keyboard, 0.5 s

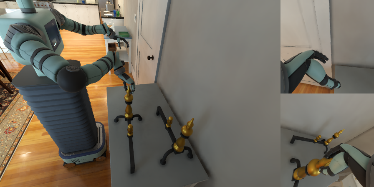R -37 475 588, 1 100 0, 83 -1 -56, 25, tips 12 19 104, 18 57 106, 3 57 105. L -111 394 1072, 45 76 -46, -72 0 -69, 69, tips 13 1 104, 18 -81 106, 3 -80 106. Base. Camera 1552, 4 64 77, 100 -6 0

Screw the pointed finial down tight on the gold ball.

R> q22 z13 thumb 0 -8 1 index 0 9 0 middle 0 9 0
